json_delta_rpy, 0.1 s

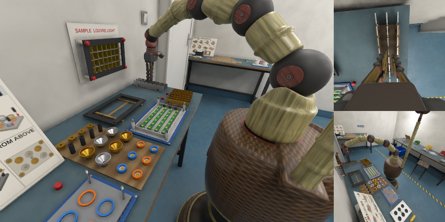R 760 -328 70, 0 0 -100, 12 -99 0, 14. Base. Camera 149 530 412, 41 -76 -50, -86 -50 7

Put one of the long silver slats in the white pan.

{"arm": {"position": {"x": 0.2, "y": 0.2, "z": -6.5}}}
